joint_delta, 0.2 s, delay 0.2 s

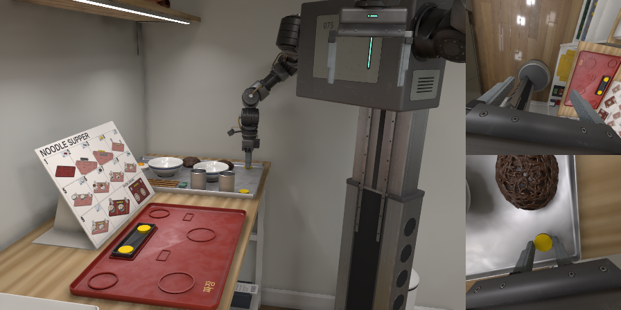R joints 104 138 -145 103 -47 -20 -83, -18 -592 837, 0 0 -100, -70 -72 0, 35. L joints 138 39 -107 139 -70 34 -128, 359 236 1274, 0 0 -100, 66 -75 0, 110. Torso joints 881. Base. Camera 979 697 1324, -56 -79 -26, -82 57 2

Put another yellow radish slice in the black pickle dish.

R430459603649410482668498 L499498500498500500499500 B500500500
